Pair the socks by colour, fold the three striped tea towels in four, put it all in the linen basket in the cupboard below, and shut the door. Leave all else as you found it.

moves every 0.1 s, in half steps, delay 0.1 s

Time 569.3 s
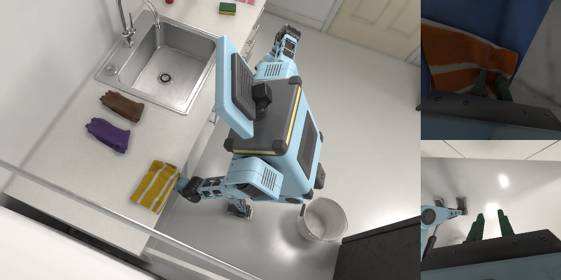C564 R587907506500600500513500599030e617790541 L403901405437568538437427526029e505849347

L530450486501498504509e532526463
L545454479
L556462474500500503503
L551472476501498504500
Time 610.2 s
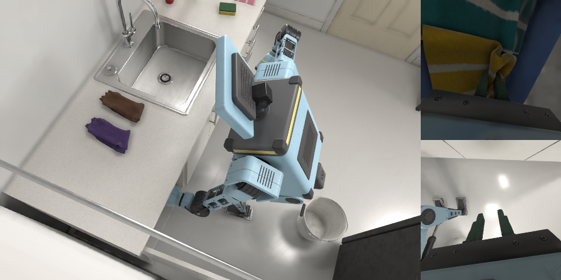C564 R587907506500600500513500599030e617790541 L408908368445581517425442531013e511854335

L490494503
L490494503500500500521
L490496503
L494496502500500500504
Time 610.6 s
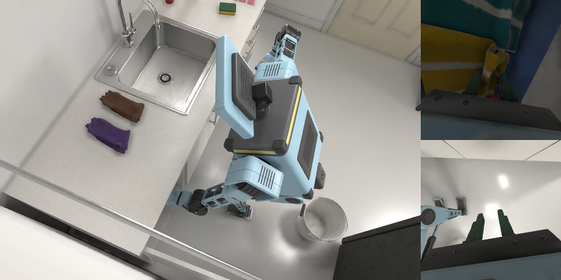C564 R587907506500600500513500599030e617790541 L405906369445582517424442531040e509852336

L500480500501500504500
L507462496503500510500
L512452493505500512500
L513452494505500512503
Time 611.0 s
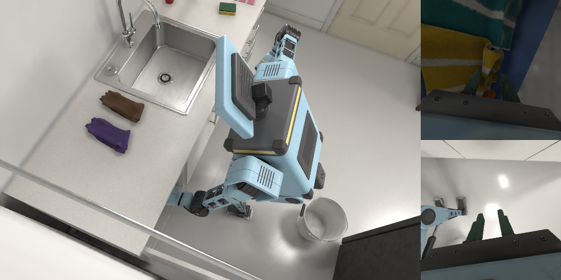C564 R587907506500600500513500599030e617790541 L407899368440578519428438530042e512855333

L512452495505500512500e524512475
L512456495506500511500e521510475
L507474496
L503492500501500502500
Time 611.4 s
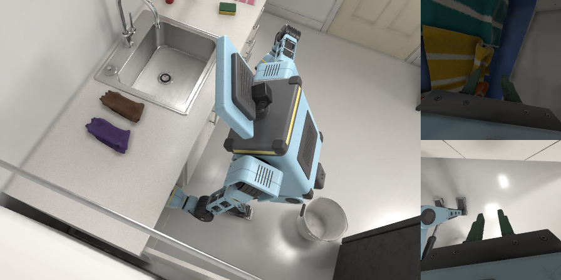C564 R587907506500600500513500599030e617790541 L409891367435573521432432528045e517857329

hold
hold
L509510492496500493491
L520520486493500485473
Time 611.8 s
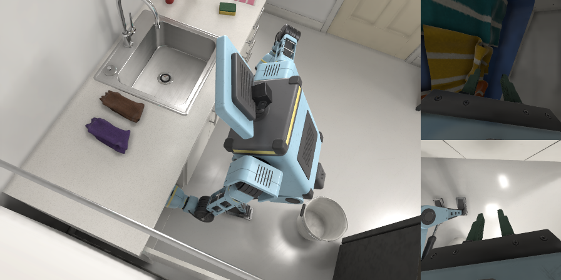C564 R587907506500600500513500599030e617790541 L410891367437575520431434528044e517857329

L527532483491500476500
L530542483489500470480
L526550484487500469500
L520554489486500470500
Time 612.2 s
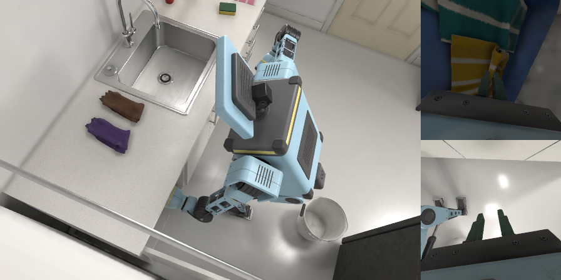C564 R587907506500600500513500599030e617790541 L416900363453587514419451533008e514855329

L513546494489500478500
L507534496494500484500
L503522497497500490500
L500514500498500494503
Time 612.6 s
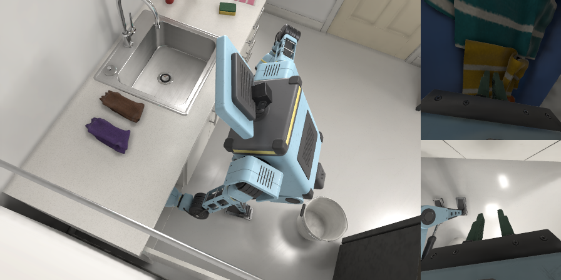C564 R587907506500600500513500599030e617790541 L418908362465593509414464535008e510853332

L498512501499500498503
L500512500499500498503
L502508499499500498497
hold
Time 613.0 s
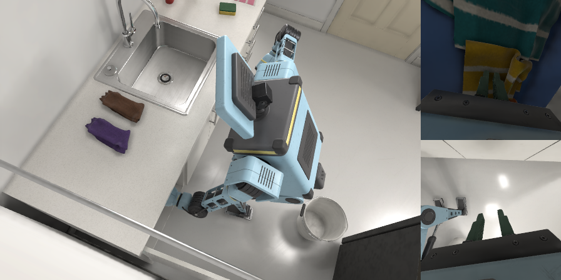C564 R587907506500600500513500599030e617790541 L418909362466594508413466536005e509853333

L500506500
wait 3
L506506498
L513508494499500498500
L521508491499500496500
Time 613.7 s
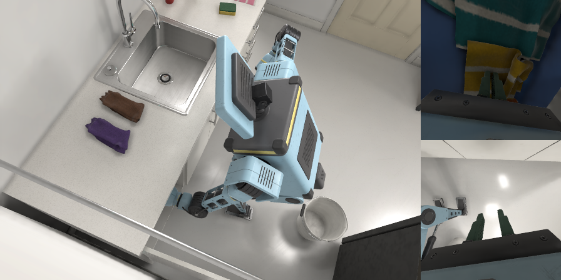C564 R587907506500600500513500599030e617790541 L419909362466594508413466536005e510853333

L527508488498500494500
L531508487498500494500
L531508487498500494500
L531508487498500494500
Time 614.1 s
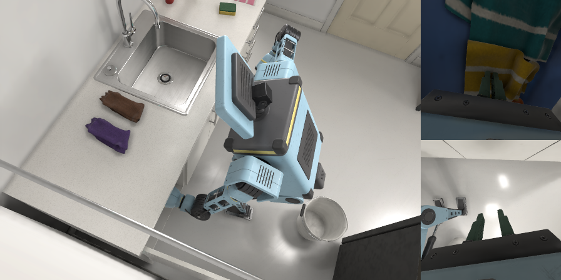C564 R587907506500600500513500599030e617790541 L424909359470595507412469536005e513855330

L528508487
L522508489499500496500e513504484
L516508492e505500488
L512508495497500497500
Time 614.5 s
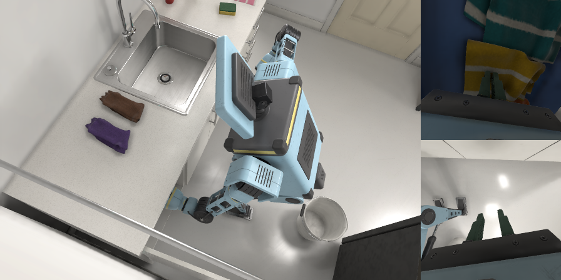C564 R587907506500600500512500599030e617790541 L428910358472596506411471537005e516856327

hold
hold
hold
L510508497500500497500
L516508494499500496500
